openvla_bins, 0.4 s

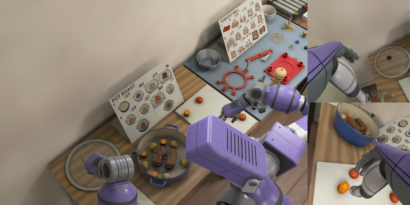R 362 94 1588, 1 58 81, -98 18 -12, 32, tips 15 23 125, 24 71 125, 6 71 125, -10 40 66. L -170 236 1101, 1 58 81, 81 47 -35, 96, tips 15 12 123, 23 -106 124, 6 -106 125, -10 -40 67. Base. Camera 2196, -1 -58 -81

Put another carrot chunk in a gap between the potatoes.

129 147 153 128 128 128 107 128 125 128 128 131 128 128 132 128 128 128 128 128 128 128 128 128 128 255 128 128 128 128 128 128 128 128 128 128 128 128 128 128 128
